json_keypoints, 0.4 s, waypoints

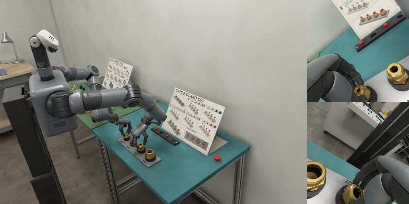R 445 -75 63, 0 0 -100, -100 -2 0, 31, tips 16 22 123, 26 70 125, 6 70 125, -13 40 64. L 412 92 62, 0 1 -100, -95 -31 0, 18, tips 16 -28 123, 25 -63 125, 6 -63 124, -13 -40 65. Base. Camera 68 -1247 959, 34 82 -45, 90 -42 -9
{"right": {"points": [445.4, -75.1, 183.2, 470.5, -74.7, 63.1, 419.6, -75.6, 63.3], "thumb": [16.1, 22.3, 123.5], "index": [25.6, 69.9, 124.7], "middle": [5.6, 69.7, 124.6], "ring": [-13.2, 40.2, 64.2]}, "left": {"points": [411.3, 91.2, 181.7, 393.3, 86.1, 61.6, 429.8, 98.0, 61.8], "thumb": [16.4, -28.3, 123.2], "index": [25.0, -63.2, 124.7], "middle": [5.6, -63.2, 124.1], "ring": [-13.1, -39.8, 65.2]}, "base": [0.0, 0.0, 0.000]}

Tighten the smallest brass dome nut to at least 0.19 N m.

{"right": {"points": [443.7, -74.9, 180.9, 456.3, -87.9, 60.8, 431.0, -61.7, 60.9], "thumb": [18.7, 38.6, 119.5], "index": [25.1, 63.5, 123.1], "middle": [5.6, 63.1, 122.3], "ring": [-13.2, 40.2, 59.4]}, "left": {"points": [411.3, 91.2, 179.6, 401.0, 97.3, 59.7, 421.5, 86.0, 59.6], "thumb": [18.6, -44.6, 118.6], "index": [24.0, -54.5, 122.6], "middle": [5.6, -57.5, 122.3], "ring": [-13.1, -39.9, 61.0]}}
